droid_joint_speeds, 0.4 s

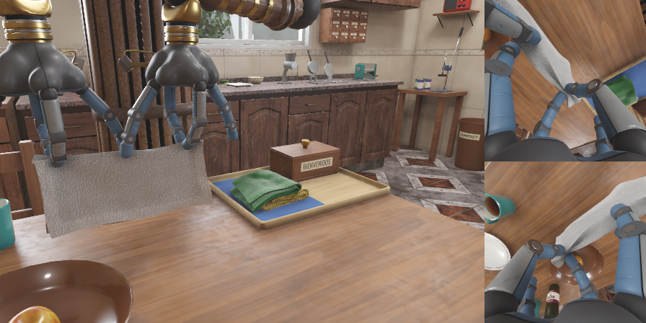R joints 74 51 -104 108 49 -90 30, 558 -312 227, 0 3 -100, 99 17 0, 5, tips 0 -14 175, 116 0 177, 0 11 173, -116 0 177. L joints 19 45 -87 93 45 -93 81, 558 -88 227, 0 -2 -100, -99 -17 0, 3, tips 0 13 176, 116 0 177, 0 -10 175, -116 0 176. Torso joints 609. Base. Camera 1169 -298 389, -83 46 -30, 48 87 0

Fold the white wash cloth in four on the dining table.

[0.08, 0.10, 0.10, 0.32, 0.14, -0.23, 0.12, 1.00, 0.000, 0.000, 0.000, 0.000, 0.000, 0.000, 0.000, 0.000, 0.000, 0.000, 0.000, 0.000, 0.02, 0.07, 0.06, 0.32, 0.11, -0.26, 0.18, 1.00, 0.000, 0.000, 0.000, 0.000, 0.000, 0.000, 0.000, 0.000, 0.000, 0.000, 0.000, 0.000, -0.005, 0.000, 0.000, 0.000]
